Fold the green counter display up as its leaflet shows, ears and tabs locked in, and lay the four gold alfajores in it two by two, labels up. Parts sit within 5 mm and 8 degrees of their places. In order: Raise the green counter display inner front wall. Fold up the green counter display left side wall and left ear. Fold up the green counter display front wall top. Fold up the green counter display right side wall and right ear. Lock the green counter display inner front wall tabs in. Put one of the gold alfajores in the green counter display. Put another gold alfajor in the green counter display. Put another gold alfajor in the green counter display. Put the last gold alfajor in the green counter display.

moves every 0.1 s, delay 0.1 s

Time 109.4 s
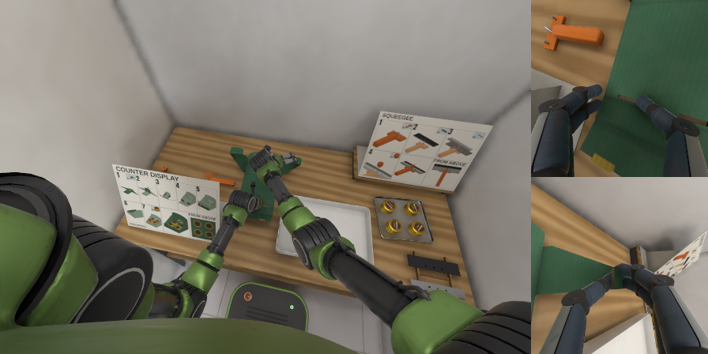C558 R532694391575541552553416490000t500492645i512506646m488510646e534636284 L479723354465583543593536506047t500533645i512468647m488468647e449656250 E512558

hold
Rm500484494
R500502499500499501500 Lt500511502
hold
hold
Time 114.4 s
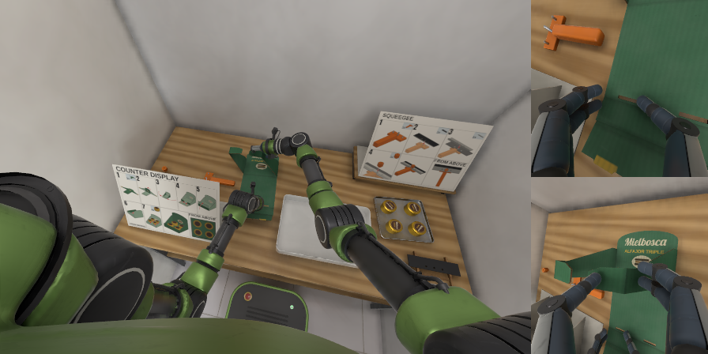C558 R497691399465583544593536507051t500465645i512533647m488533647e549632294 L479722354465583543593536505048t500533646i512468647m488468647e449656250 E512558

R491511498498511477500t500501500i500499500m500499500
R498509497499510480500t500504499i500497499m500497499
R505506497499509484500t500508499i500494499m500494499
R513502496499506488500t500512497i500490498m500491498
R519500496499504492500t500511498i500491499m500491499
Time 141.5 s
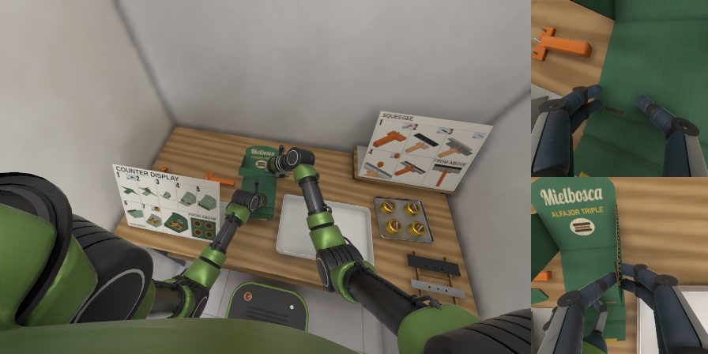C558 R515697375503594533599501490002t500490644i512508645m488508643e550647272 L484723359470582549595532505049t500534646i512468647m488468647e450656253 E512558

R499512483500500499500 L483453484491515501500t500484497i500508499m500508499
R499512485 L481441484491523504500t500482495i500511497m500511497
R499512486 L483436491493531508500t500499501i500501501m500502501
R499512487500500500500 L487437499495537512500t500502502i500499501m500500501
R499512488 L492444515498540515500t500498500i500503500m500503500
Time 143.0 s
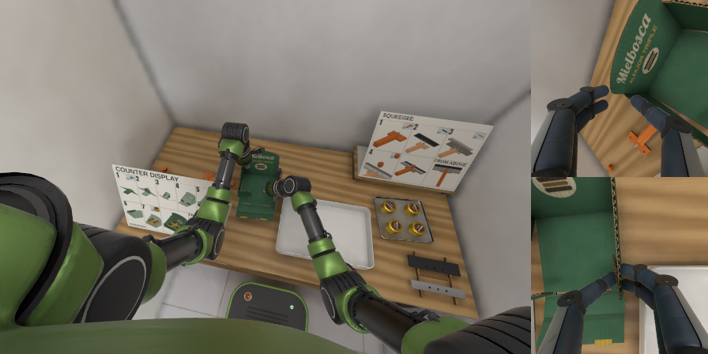C558 R513714359503593536599500490002t500489644i512508645m488508643e552653254 L482687397508579560509560420030t500524646i512477647m488477647e459647293 E512558

R500510494
hold
hold
hold
hold
Rt500512496i500492497m500488495 L501510501
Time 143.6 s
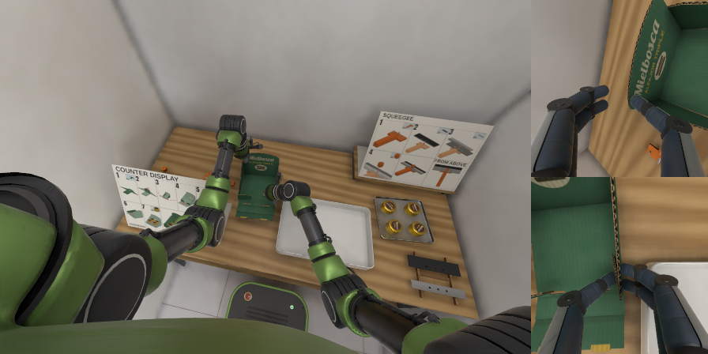C558 R513717358503593536599500490002t500489644i512508645m488508643e552653253 L483687401516579559499560420030t500524646i512477647m488477647e459645298 E512558

Rt500518492i500487494m500484492 L502521501t500496500i500504500m500504500
Rt500519491i500486494 L502528500t500495500i500505500m500505500
Rm500483491 L502528498t500495500i500505500m500505500
Rt500519491 L501524496t500495500i500505500m500505500
L500518495t500495500i500505500m500505500
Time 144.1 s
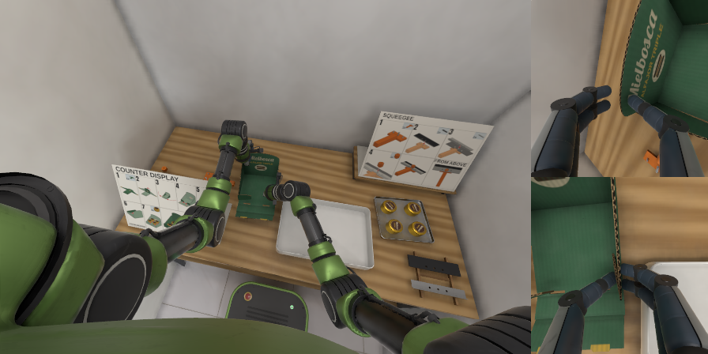C558 R513717358503593536599500490001t500490644i512508645m488508644e552653253 L484696401516579559499560420021t500519646i512482647m488482647e459645297 E512558

L500511495t500501500i500505500m500505500
Lt500502500i500505500m500505500
Li500505500m500505500
Li500505500m500505500
Li500505500m500506500
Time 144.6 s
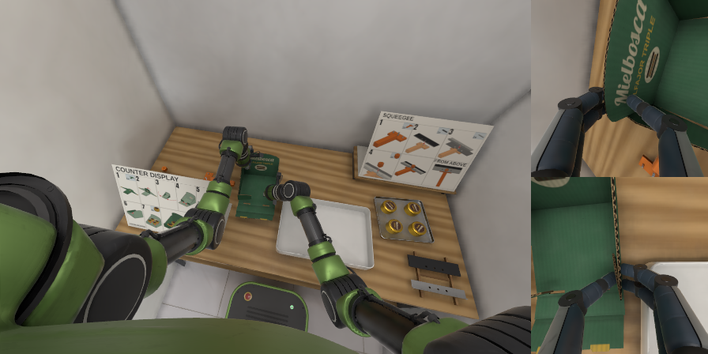C558 R513717358503593536599500490001t500490644i512508645m488508644e552653253 L484700400516579559499560420013t500519646i512489647m488489647e459646296 E512558

Li500505500m500506500
Lt500499499i500501499m500501499
Rt500514493i500489495m500487493 Lt500492497i500505497m500505497
R501499500t500505498i500496499m500495498 Lt500483493i500512494m500511494
R502498499t500499500i500501500m500501500 Lt500476489i500518491m500518491
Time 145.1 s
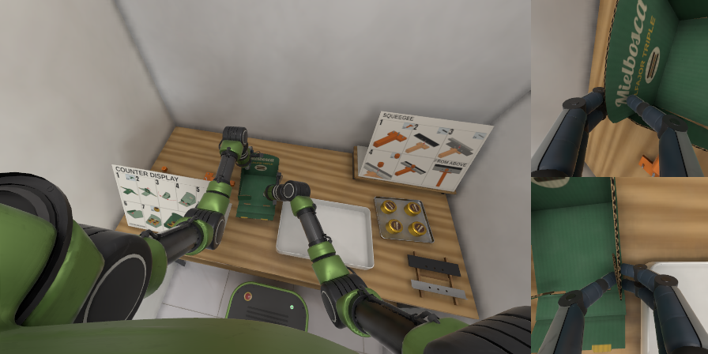C558 R513717358503593536599500490001t500490644i512508645m488508644e552653253 L484700400516579559499560420008t500518645i512492646m488493646e459646296 E512558

R501498500t500498500i500502500m500502500 Lt500479490m500517491
R499499499t500497500i500503500m500503500 Li500518491m500518491
R497499500t500497500i500503500m500503500
R497499501 Lt500483492i500518491m500518490
R498499507
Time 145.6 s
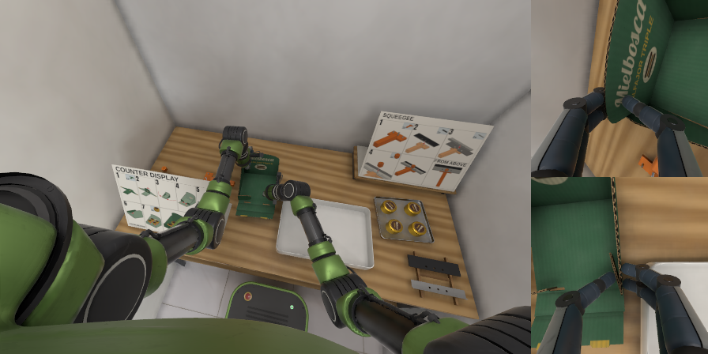C558 R513717358503593536599500490009t500486645i512512646m488511644e552653253 L484700400516580558499559419001t500512643i512494645m488494646e459646296 E512558

R500499513
R502499521t500500499
R503499525
R503499527
R502497525t500495500i500505500m500505500
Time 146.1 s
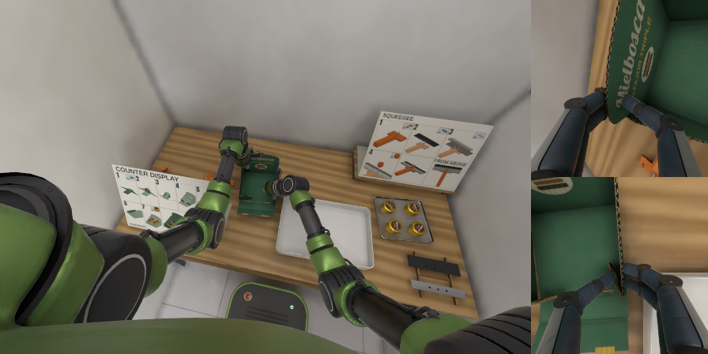C558 R513717364503593536599500490011t500485644i512513646m488513644e551651260 L484700400516580558499559419000t500512643i512495645m488495645e459646296 E512558

R501487517t500492501i500509500m500509501 L500499496
R500474505t500494501i500507500m500507502 L499499493
R497460491501498499500t500489501i500513501m500513502 L499499490
R492453479501494497500t500489501i500512501m500512502 L499498489
R490459467502483491500m500510501 L499499489
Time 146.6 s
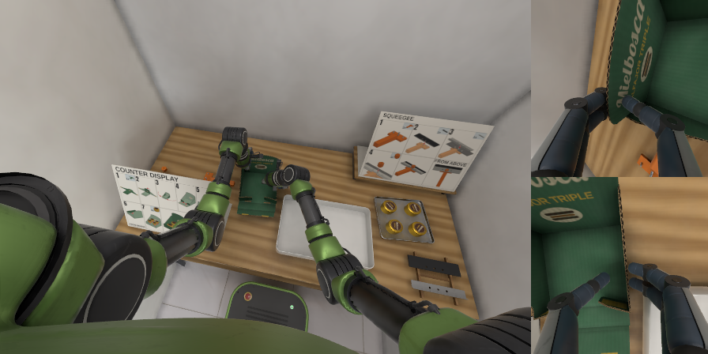C558 R513708369503593536600500491033t500474645i512524646m488524646e550650262 L483700398516580558499559420000t500512642i512495645m488496645e458647293 E512558

R490470459504472485500t500495500 L500499489
R492482454505463481500 L499500489
R492489453506459479500 L500500490
R490495454507458479500 L500500493
R486501456508458479500
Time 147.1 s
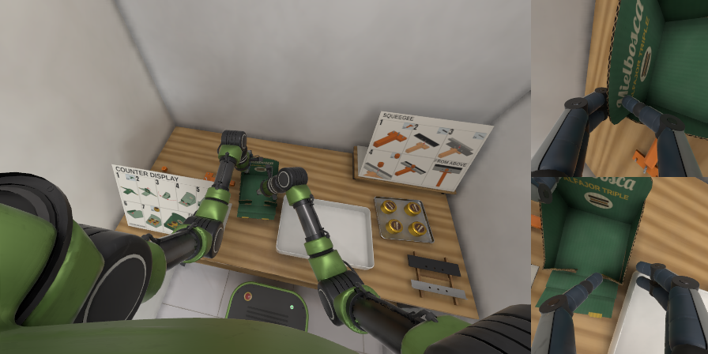C558 R509697353506589545592477532047t500467645i512531647m488531647e551654251 L483700394516579559499560420000t500512643i512495645m488496645e458649290 E512558

R478509458511459479500
R472516459513459480500
R468520461515460481500
R468522465515462483500
R475524477512468487500
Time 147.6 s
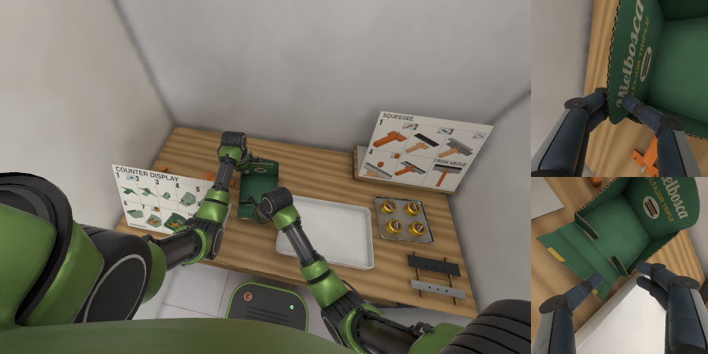C558 R499702337500578562549446568047t500467645i512531647m488531647e553656240 L483700394516579559499559420000t500512642i512495645m488496645e458649290 E512558

R484524490509476492500
R492517498505485497500
R497509500502493499500
hold
hold
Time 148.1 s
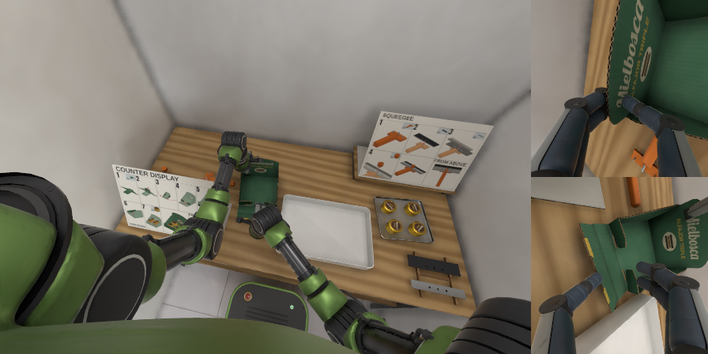C558 R493709333489572569524435572047t500467645i512531647m488531647e554656238 L483700394516580559499559420000t500512642i512495645m488496645e458649290 E512558

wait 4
R500498499
hold
hold
hold
R499504501500498500500 Lt500484493
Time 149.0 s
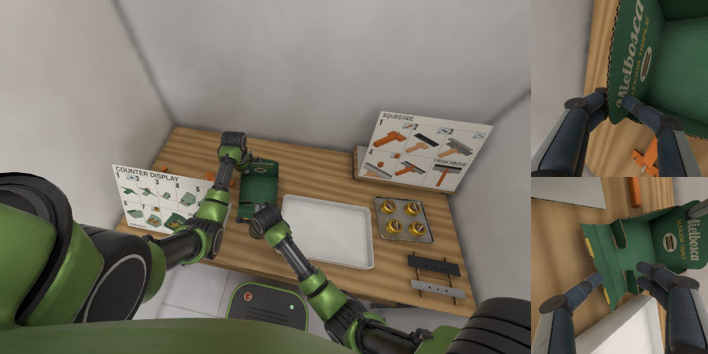C558 R493709333489572568524435572047t500467645i512531647m488531647e554656238 L483700394516580559499559420000t500512642i512495645m488496645e458649290 E512558

R497509504500497500500
R497511506
R499511507
R500511506
R501510504
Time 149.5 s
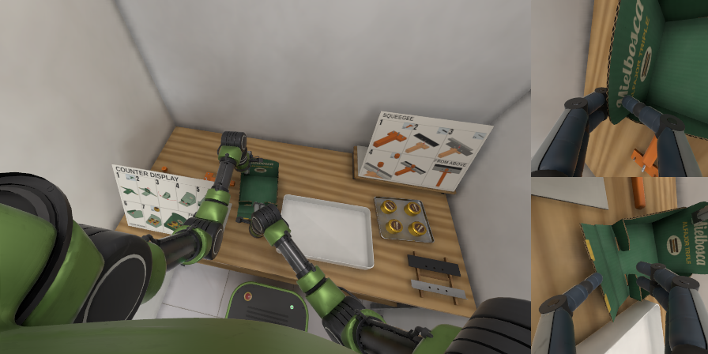C558 R492713335487572568522436573047t500467645i512531647m488531647e553656240 L483700394516579559499559420000t500512642i512495645m488496645e458649290 E512558

R501507503 Li500517490m500517491
hold
hold
hold
hold
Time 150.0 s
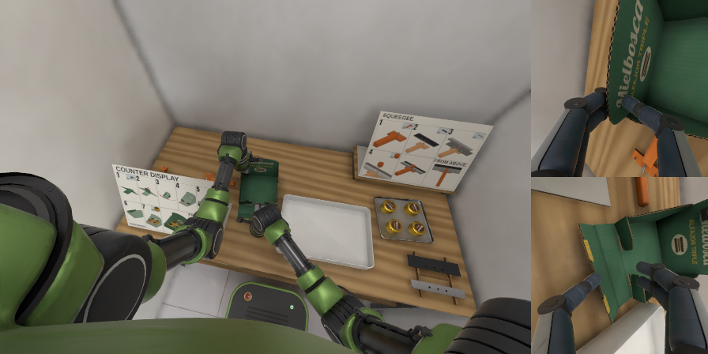C558 R492715336487573567522436573048t500466645i512531647m488531647e552656241 L483699394516579559499560420000t500512642i512495645m488496645e458648291 E512558

R500499507494498501500
R501498514486496502500t500502501
R501498520480494504500t500503501
R501498523476493505500 L500501498
R501500525475493506500
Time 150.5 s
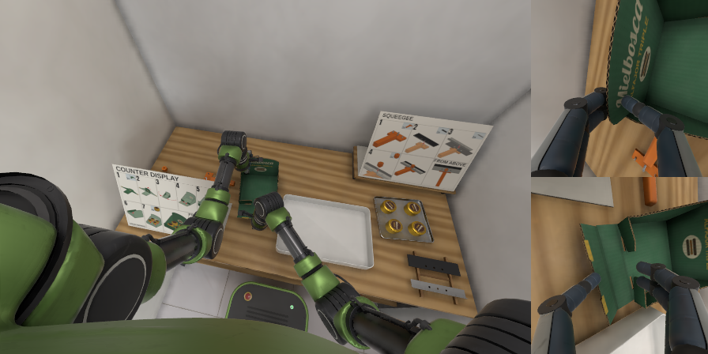C558 R492715340482582554520449584050t500464646i512531647m488531647e549654248 L483699395516579559499560420000t500511642i512495645m488495645e458648291 E512558

R501502525476493507500t500505500 Lt500486494i500519490m500518490
R501505524479494506500t500507500
R501507521483495505500
R501510516490497503500t500510500
R501513511496499502500t500511499
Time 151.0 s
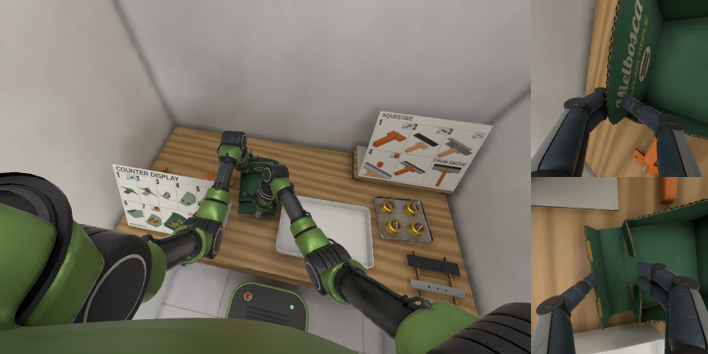C558 R492715348470593520513483598052t500462646i512531647m488531647e542644275 L483699395516579559499560420000t500511642i512495645m488495645e458648291 E512558

R501516506t500511499
R501518504t500510500
R501518502t500507501
Rt500502502
Rt500494504
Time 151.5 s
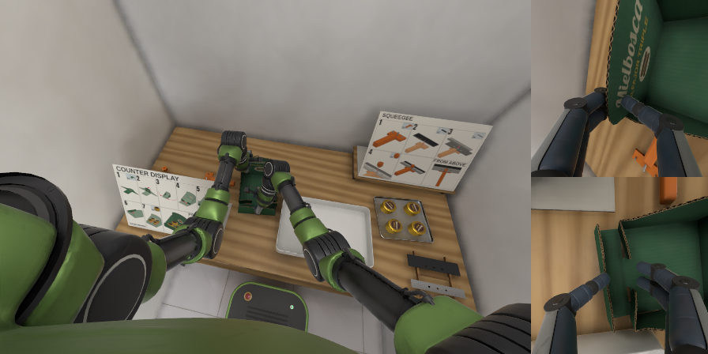C558 R493719349469593518513486598039t500475644i512531647m488531647e542642278 L483699394516579559499560420000t500511643i512495645m488495645e458648291 E512558

Rt500495502
Rt500496501
hold
Rt500498500
hold
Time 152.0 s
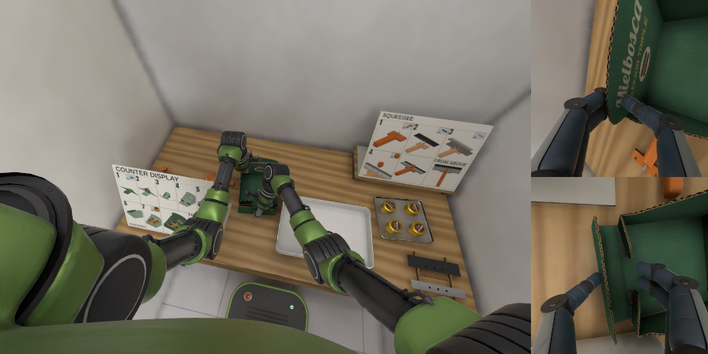C558 R492719348469593520513484598048t500466646i512531647m488531647e542643276 L483699394516579559499560420000t500511643i512495645m488495645e458649290 E512558

hold
hold
Rt500503500
R500499495504501499500t500502499i500495500m500494500
R499495487509503498500
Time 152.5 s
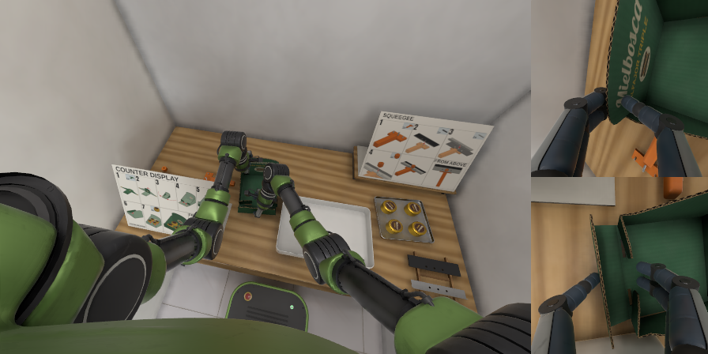C558 R492719348469593520513484598050t500464646i512531647m488531647e542643276 L483699394516579559499560420000t500511643i512495645m488495645e458649290 E512558

R499492478515505497500i500495500
R500488471518506496500t500501500i500495500m500495500
R500486463521506496500t500507499i500495499m500495499
R500486455522506495500t500516496i500489497m500489497
R498491451522507494500t500503500i500499500m500499500
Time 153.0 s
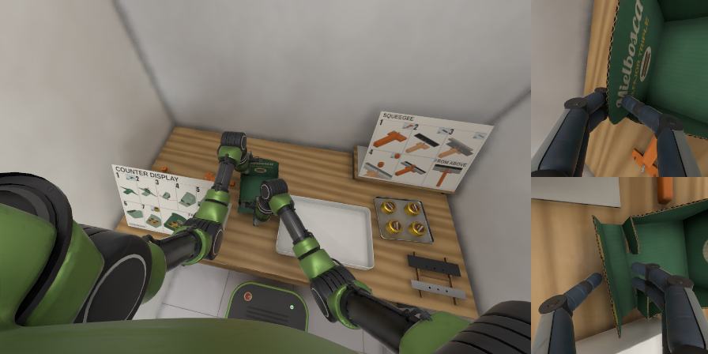C558 R492716339476588542518462591037t500469645i512523646m488523646e546652257 L483700393516580558499559420000t500511643i512495645m488496645e458649290 E512558

R496500451521506494500t500503501
R496510460518505495500t500501501i500500501m500500501
R497518474513503497500t500512497i500492498m500492498
R499518487t500501500i500499500m500501500
R500513494i500503500m500504500
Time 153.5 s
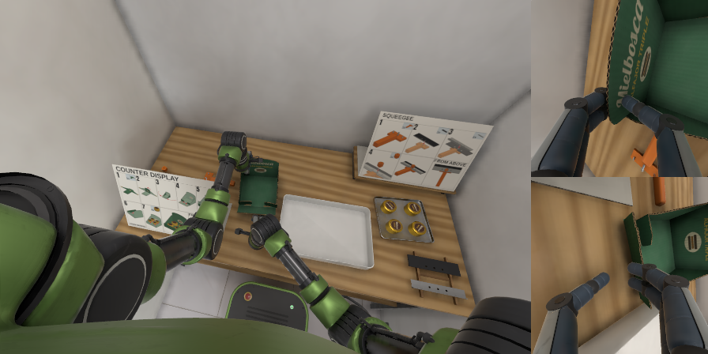C558 R491718324486575565521438576019t500481643i512517645m488517645e556656234 L483700394516580558499559420000t500512643i512495645m488496645e458649291 E512558

Rt500495502i500506501m500506501
R500502498501500500500t500498501
hold
R500500499
hold
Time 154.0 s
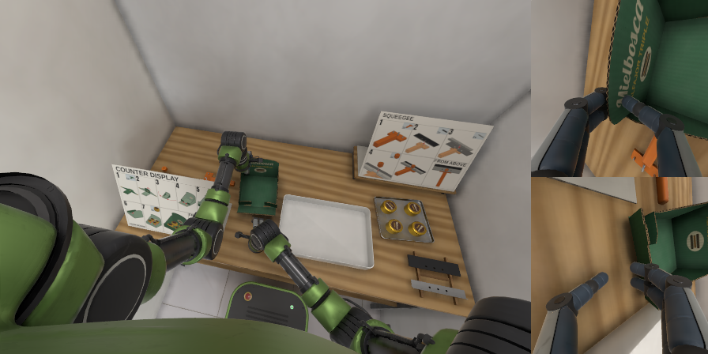C558 R491720323486574566521437575030t500476645i512523646m488522646e557656233 L483700394516580558499559419000t500512643i512495645m488496645e458649290 E512558

R501500501
R501499510502501500500
R501498521504502500500t500499500i500501500m500502500
R501496529506502501500
R501493533507502501500t500497500i500503500m500503500
R502490534504501503500 Lt500486495i500519489
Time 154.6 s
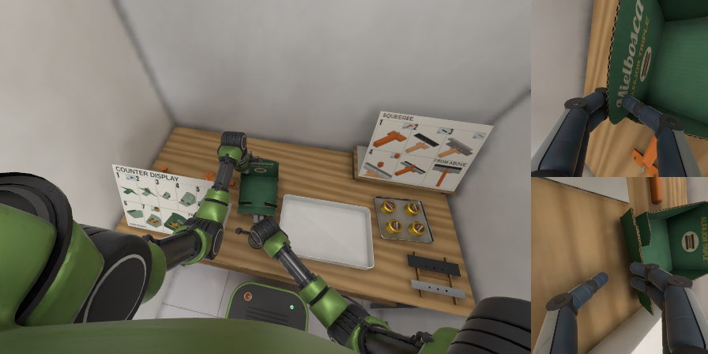C558 R491719330487571569523434572031t500475645i512523646m488523646e554656237 L483700394516580558499559420000t500512643i512495645m488496645e458649290 E512558

R503489535499500504500t500496500i500505500m500505500
R504491536491497506500m500505500
R504494536485495506500t500496500i500505500m500508501
R504498534481493507500i500503500m500509501
R504501530478493506500t500497500i500503500m500510502
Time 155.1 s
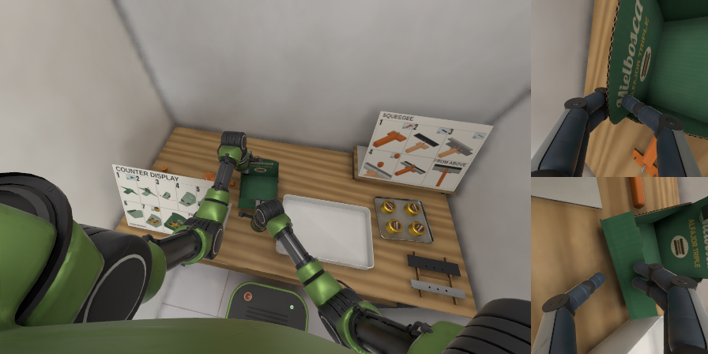C558 R492716344481575563525442577041t500470645i512529646m488526645e549654250 L483699394516579559499559420000t500512643i512495645m488496645e458649291 E512558

R504503525478492505500m500510502
R504504519479493504500t500499500m500508502
R503503511485495503500
Rm500498500
Rt500503500m500495499
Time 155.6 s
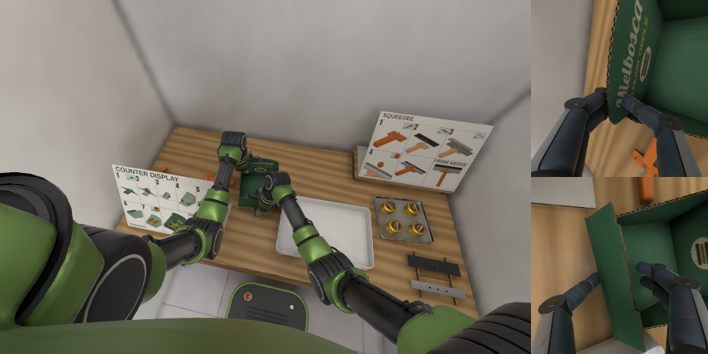C558 R493718352471587540520465592052t500465646i512531646m488537647e544648267 L483700394516580559499559420000t500512643i512495645m488496645e458649290 E512558

Rt500504500
Rt500505499
Rt500506499m500498500
R501498500504501499500t500503499i500503500m500502500
R502496499512503498500m500502500
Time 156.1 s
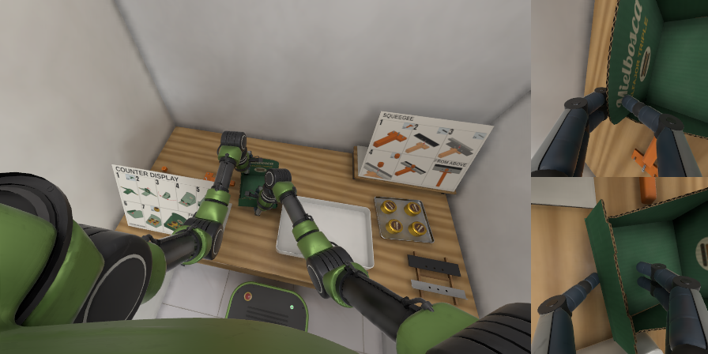C558 R493718352470588537520468593049t500465646i512531646m488532647e544647269 L483699394516579559499559420000t500512643i512495645m488496645e458649290 E512558

R502495497519506497500t500500499i500505500m500504500
R502493495523507497500
R502493494524508497500t500498500i500505500m500505500
R502493494525508497500t500499500
R501494493526508497500t500497500i500504500m500505500
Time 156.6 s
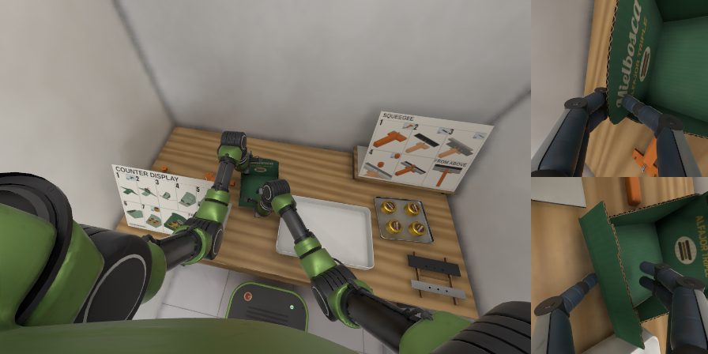C558 R494716352477578558524447581058t500461645i512536646m488536647e547652256 L483699394516579559499559420000t500512643i512495645m488496645e458649290 E512558

R501495493526508497500
R501496495524508498500
R501497499521507498500t500501501
R501499504515505499500t500504500i500498500m500498500
R500501509507502500500t500508500i500495500m500495500
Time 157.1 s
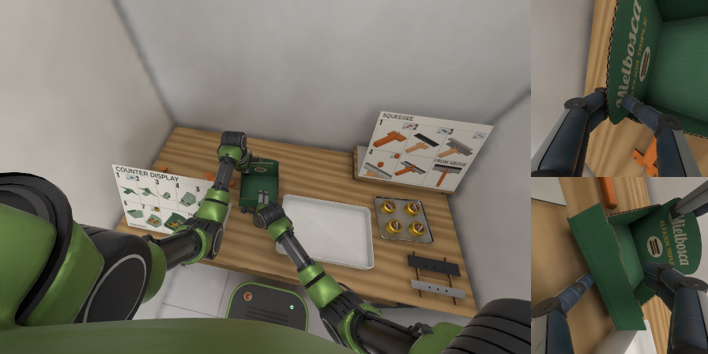C558 R495714351488555583529422556067t500455645i512540646m488540647e552655242 L483699394516579559499560420000t500512643i512495645m488496645e458649291 E512558

R500502509
R501502508500500500500 Li500520488
Rt500501501i500502500m500502500
R501500503500500500500
hold
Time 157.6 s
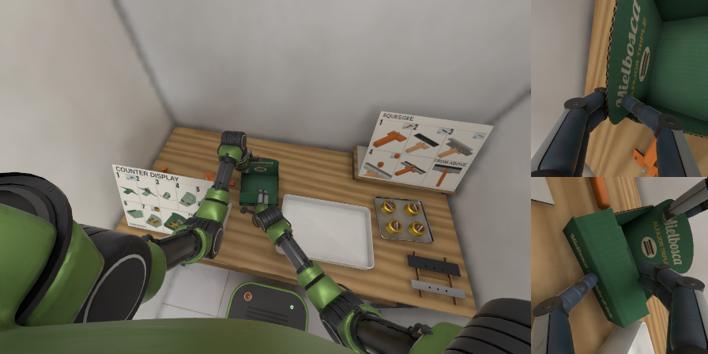C558 R495714353490550586530419551058t500460645i512536646m488536647e552655242 L483699394516579559499560420000t500511643i512495645m488496645e458648291 E512558

hold
R500502499505502499500t500501500i500499500m500499500
R499503497510504499500t500505500i500496500m500496500
R499504496511505499500t500506500i500495500m500495500
R499503497t500505500
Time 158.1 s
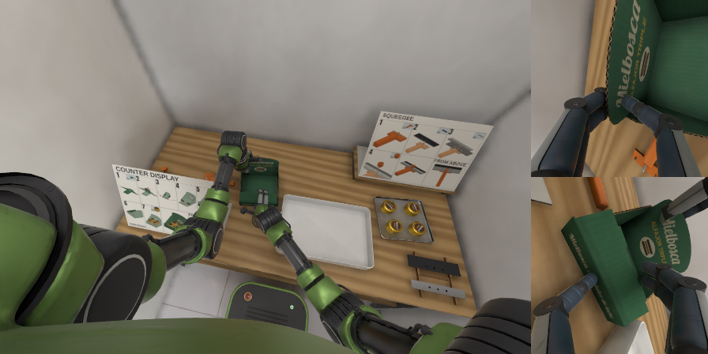C558 R495714353491547588530417547060t500461645i512537646m488537647e552655242 L483699394516579559499560420000t500511643i512495645m488496645e458648291 E512558

R499503498505502500500t500506500i500495500m500495500
R499503499t500508499i500495499m500495499
R499504500t500508499i500494499m500494499
R499503500t500509499i500494499m500494499
R500503500t500510499i500494500m500494500
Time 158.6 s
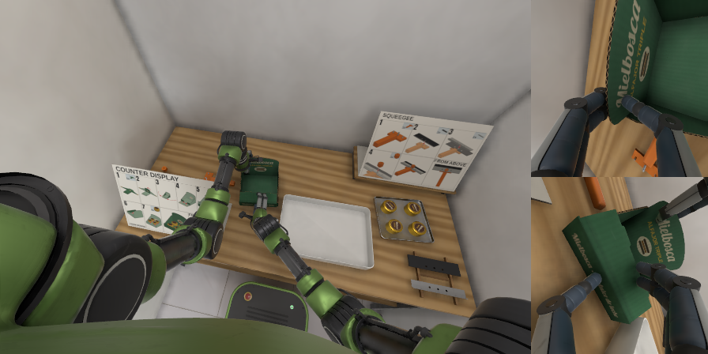C558 R494716351494541591531414540045t500467645i512529645m488529646e552656240 L483699394516579559499560420000t500511643i512495645m488496645e458648291 E512558

R500503501t500510498i500494499m500494499
R500502502497500500500t500511498i500494499m500493499
R500501503493498500500t500511498i500494499m500493499
R501500505486496501500t500511498i500494499m500493499
R501500507479494502500t500511498i500494500m500492499
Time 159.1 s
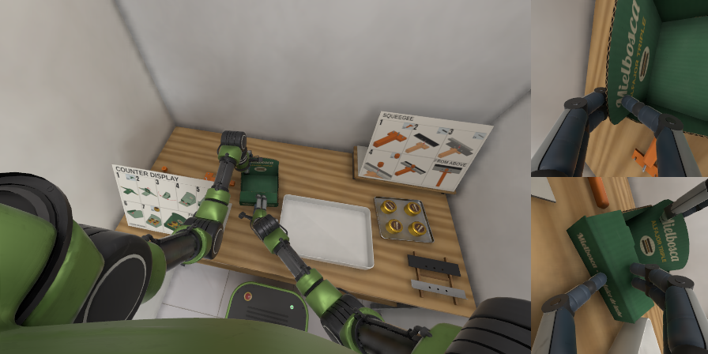C558 R494717351493543590531415543031t500474644i512521645m488523645e552656241 L483699394516579559499560420000t500511643i512495645m488496645e458648291 E512558

R501499509476492503500t500512497i500494499m500492498
R500499509476492503500 Lt500487495i500521487
R500499508477492504500t500506499i500501500m500496499
R500500507477492504500t500499501i500507502m500503501
R500500505477492505500t500494502i500511503m500507502
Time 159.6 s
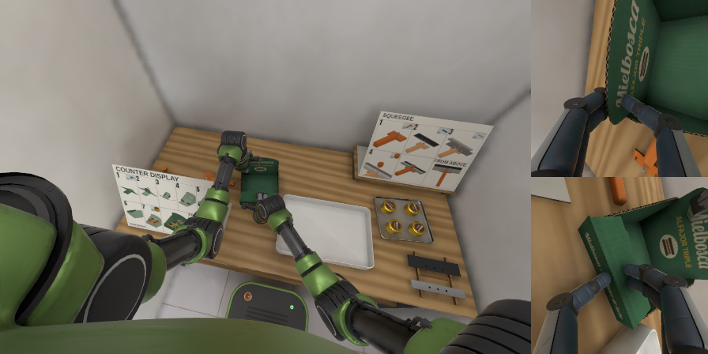C558 R494718353484568572528433569020t500480643i512515644m488519644e548654250 L483699394516579559499560420000t500511643i512494645m488496645e458648291 E512558

R500501504478492505500t500493502m500508503
R500501502484494504500t500494502m500507502
Rt500496501m500504502
hold
Rt500500501i500501500 L501500497501501500500
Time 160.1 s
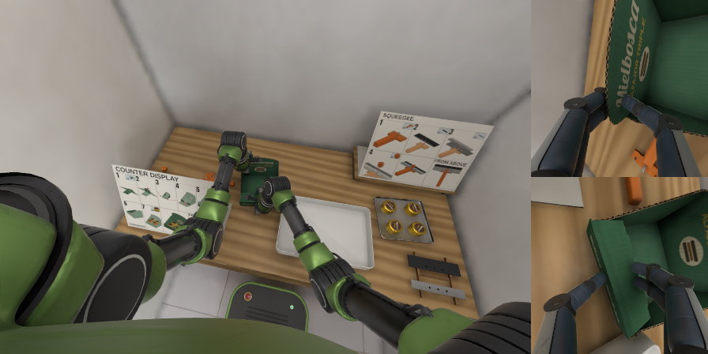C558 R494718354474582551524454586037t500472646i512525647m488527647e546650262 L483700394516580559499559420000t500511643i512494645m488496645e458649290 E512558

Rt500501500
R500501499499500500500m500499500
R500501499t500501499m500498500
R501500499499499500500t500505499i500497500m500496499
R502499499498498500500t500507498i500495499m500494498
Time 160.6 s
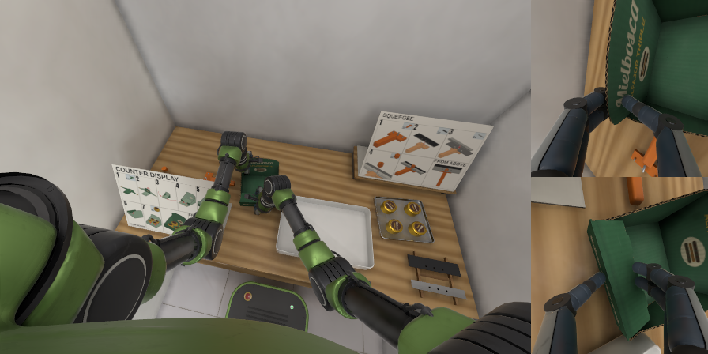C558 R493718354474583550523455586038t500472646i512526647m488529647e545650263 L483700394516579559499560420000t500511643i512494645m488496645e458649290 E512558

R502499499498497500500
R503498499497496500500
R502498499497496500500t500505499m500495499
R502498499496497501500t500505499
R501498497495497501500
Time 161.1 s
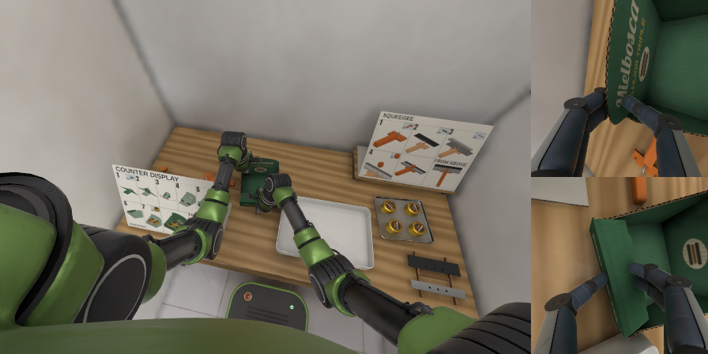C558 R494718354472584546519458589031t500475645i512521646m488527646e545649265 L483700394516579559499559420000t500511643i512494645m488496645e458649290 E512558

R501498494494497501500
R501498491493497500500t500504499i500499500m500495499
R501499489492497500500
R501501488491497500500
R501504490489497501500t500503500i500499500m500494500
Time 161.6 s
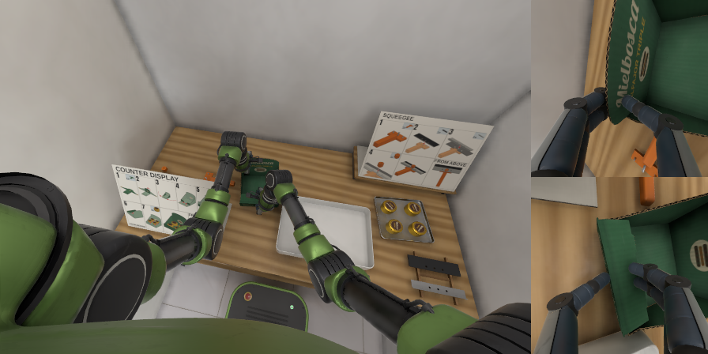C558 R494717351469588537515466593028t500479644i512521646m488527646e545648267 L483700393516579559499559420000t500511643i512494645m488496645e458649290 E512558

R501505492490497501500t500502500m500494499
Ri500499500m500493499
Rt500502500i500498500m500491499
Rt500496501i500503501m500493500
Ri500503501m500491500
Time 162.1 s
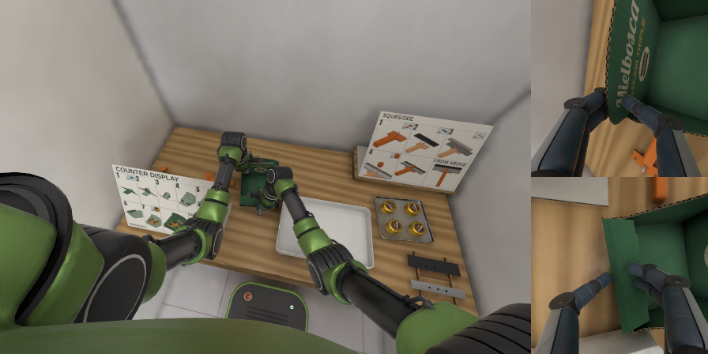C558 R494717350468590529513474596026t500481644i512519646m488529647e544646271 L483700394516579559499559420000t500511643i512494645m488496645e458649290 E512558

Rm500490500
Rm500488499
R500505496498500500500m500487499
Rm500486498
R500499499500500500500m500484498 L500499499500500500500i500522486
Rm500483498
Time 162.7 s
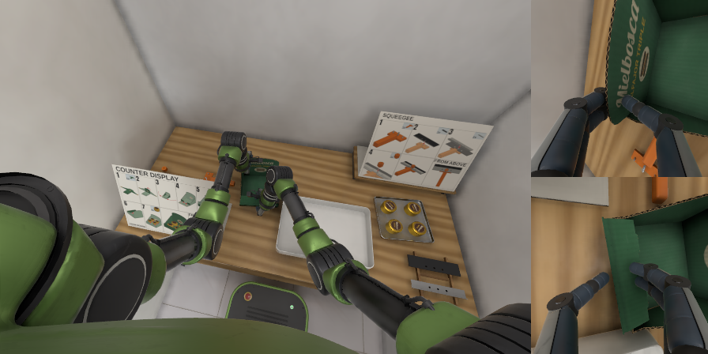C558 R494717350468590529513474596031t500477645i512522647m488529647e544646271 L483700394516579558499559420000t500511643i512494645m488496645e458649290 E512558

R500500499m500483497
hold
hold
R500507494497500500500
R500510492496500500500m500491497
R500511491m500492497
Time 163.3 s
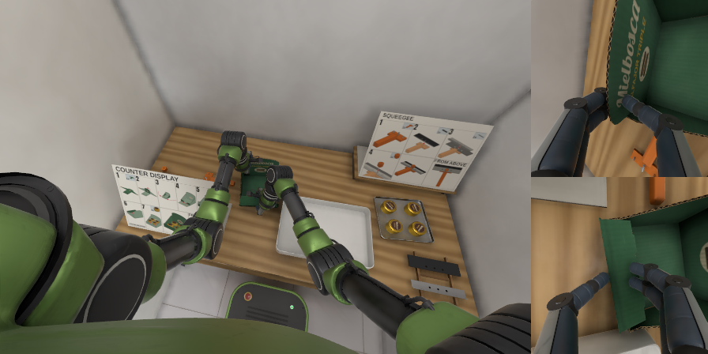C558 R494716350468590529513473596027t500477645i512522647m488520647e544646271 L483700393516580558499559419000t500512644i512495645m488496645e458649290 E512558

L500500500
Rm500490498
R501509494
Rm500488498
Rm500487498
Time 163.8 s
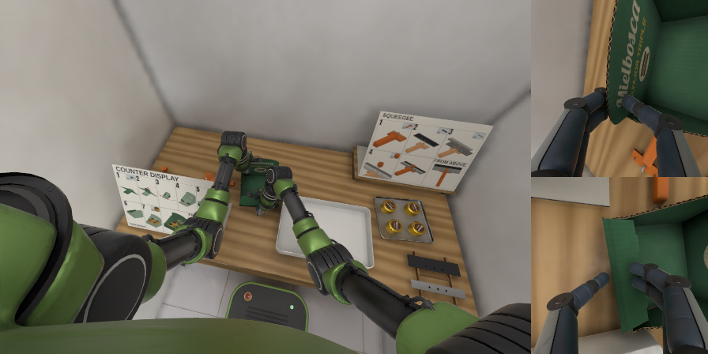C558 R494717350468590529512474596029t500477645i512522647m488524646e544646271 L483700394516580558499559419000t500512644i512495645m488496645e458648291 E512558

R501510494495500501500
R501511493493499501500
R501513493490498501500m500486499
R502515492489497500500
R501516492489497500500m500485499
hold
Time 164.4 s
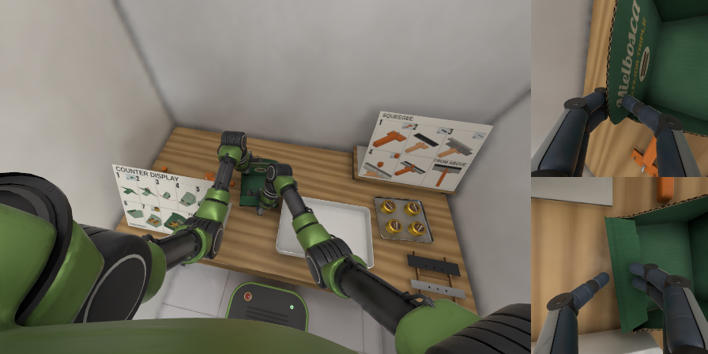C558 R494717350467592522510480598030t500477645i512522647m488526646e543644276 L483700394516580558499559419000t500512644i512495645m488496645e458648291 E512558

R501514492m500483498
hold
Rm500482498
hold
Rm500481498
R501515492494500501500
R501517492m500481498
R501518491m500480497
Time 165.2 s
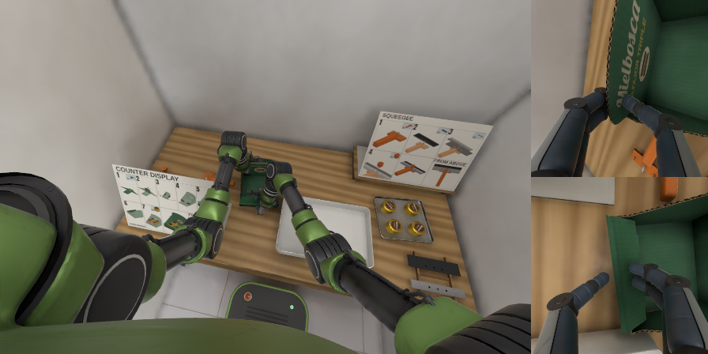C558 R494717350467592520509482598029t500477645i512522647m488524646e542643277 L483700394516580558499559419000t500512644i512495645m488496645e458648291 E512558

R501519491494499500500
R501519490m500481498
hold
hold
R501519490496501501500t500501501i500498500m500488500
